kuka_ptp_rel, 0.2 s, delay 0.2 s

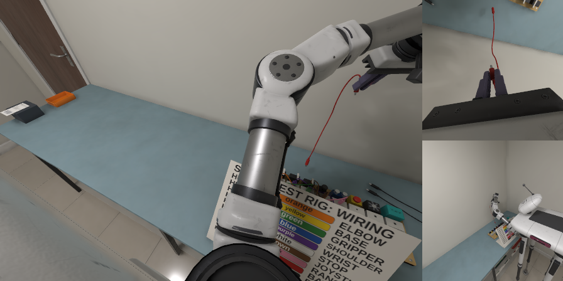R joints -15 118 86 65 90 100 104, 867 -163 405, 37 20 -91, -47 88 0, 11. Torso joints 669. Base. Camera 243 36 642, 63 31 -71, 44 -90 0

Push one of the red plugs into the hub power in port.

PTP_REL {A1 4.76, A2 -1.36, A3 2.47, A4 -2.17, A5 0.66, A6 1.75, A7 -7.57}
GRIP(0.0)
